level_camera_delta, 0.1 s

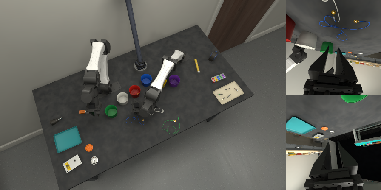R -283 1068 346, -1 73 -68, 100 5 5, 25. L -48 1165 396, -69 72 -1, 4 2 -100, 26. Camera 2033, 0 91 41, 100 0 0

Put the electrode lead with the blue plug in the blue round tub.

R500500500500500500501 L502510494502504499500
